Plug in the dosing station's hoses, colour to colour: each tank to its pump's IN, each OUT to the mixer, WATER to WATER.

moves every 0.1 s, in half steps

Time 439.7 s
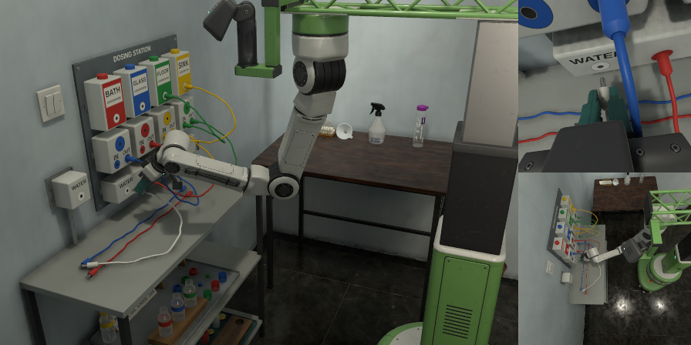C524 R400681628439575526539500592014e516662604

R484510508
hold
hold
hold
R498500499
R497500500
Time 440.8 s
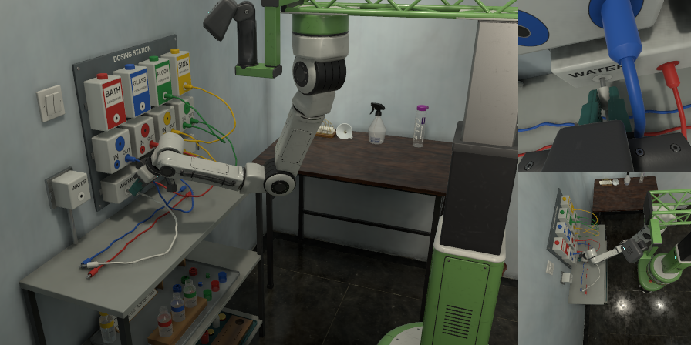C524 R395682630438574528541500591014e513660607

R481498509
R480498510e484488523
R475496511500500503500e484488523
R470496515501498506500
R466496517503498507500
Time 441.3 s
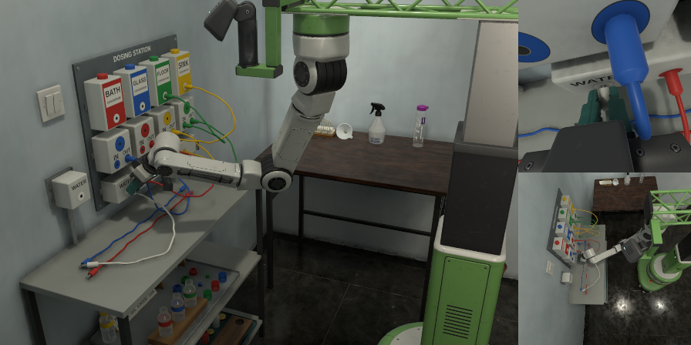C524 R393682630439574528541500591014e510659610

R467498516
R470496515505500506500
R470498515504500508500
hold
hold
R471498514
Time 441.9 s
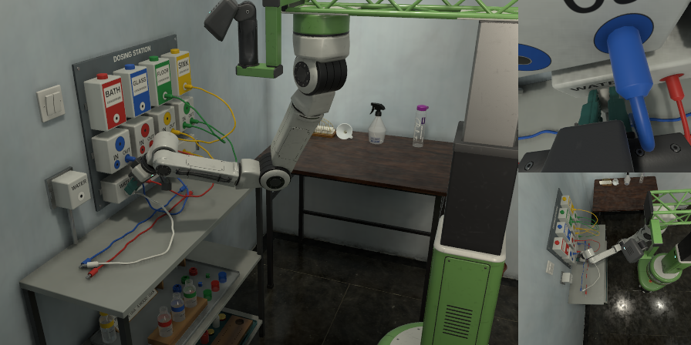C524 R392682631439574528541500591014e509658611

R477498511503500507500
R484498508
R492498504502500504500
R500500500500500503500
R503500500
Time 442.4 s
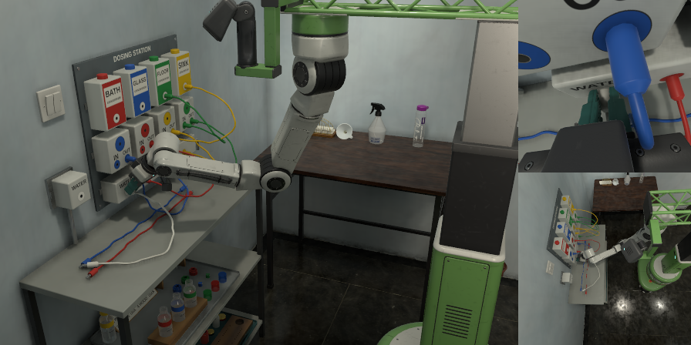C524 R392682631438573528541500591014e510659610

hold
R502498501500500497500
hold
hold
R503498500501500498510
R503498500501500498509
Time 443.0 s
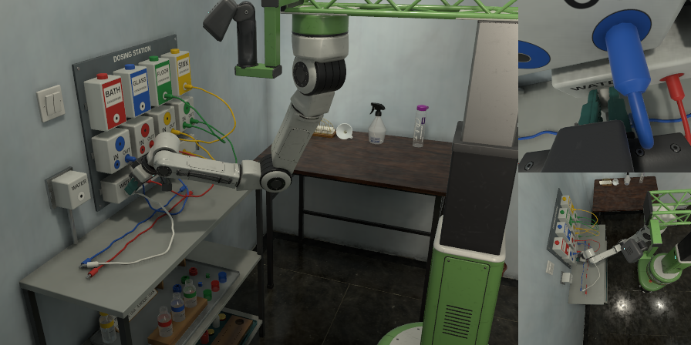C524 R392682631438573528541500591014e510659610

hold
hold
R501498498
R516484492500498497500
R529468479498498496500
